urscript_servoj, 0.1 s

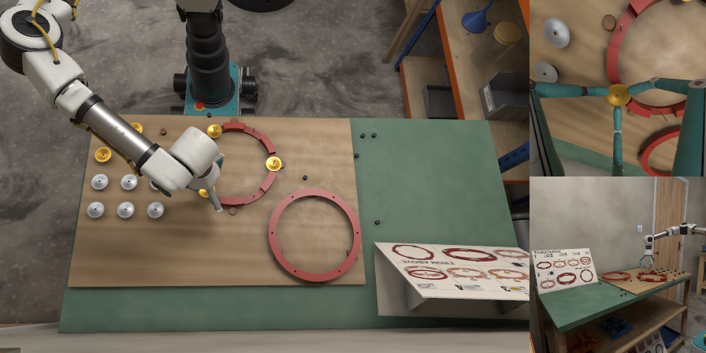R joints 110 11 -116 72 -69 73 144, 603 48 47, -1 0 -100, -1 100 0, 35, tips 0 -23 166, 21 12 168, -21 12 167. Torso joints 257. Base. Camera 898 151 1020, -33 5 -94, 0 100 6
servoj([1.9236, 0.1989, -2.0309, 1.2591, -1.2090, 1.2677, 2.5130])
rq_move(204)
set_thumb([0.000, -0.023, 0.166])
set_index([0.021, 0.012, 0.168])
set_middle([-0.021, 0.012, 0.167])
set_torso([0.257])
set_base([0.000, 0.000, 0.0000])

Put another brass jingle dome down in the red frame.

servoj([1.9172, 0.1743, -2.0256, 1.2280, -1.2083, 1.2651, 2.5099])
rq_move(225)
set_thumb([0.000, -0.020, 0.165])
set_index([0.016, 0.009, 0.165])
set_middle([-0.015, 0.009, 0.165])
set_base([0.000, 0.000, 0.0003])
